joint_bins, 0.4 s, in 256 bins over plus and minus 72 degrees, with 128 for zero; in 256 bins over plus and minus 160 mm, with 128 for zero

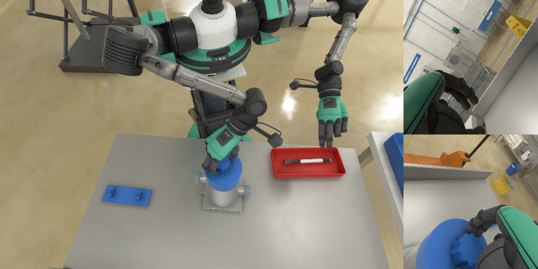R joints 131 17 -122 95 -82 97 -41, 504 -113 268, 0 0 -100, 29 -96 0, 54, tips 15 12 124, 24 81 126, 6 82 125, -10 40 66, -22 39 60. L joints 90 86 -92 132 27 -29 43, 516 223 250, 58 0 -82, -68 56 -48, 32, tips 15 -23 125, 24 -70 125, 6 -70 125, -10 -40 66, -22 -39 59. Torso joints 246. Base. Camera 775 -201 870, -55 8 -83, 26 96 -8

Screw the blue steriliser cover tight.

135 157 126 160 95 89 65 144 128 128 128 128 128 128 128 128 128 128 128 128 128 128 128 128 128 128 128 128 128 128 85 128 128 128 128 128 128 128 128 128 128 128 128 128 128 128 128 128 128 128
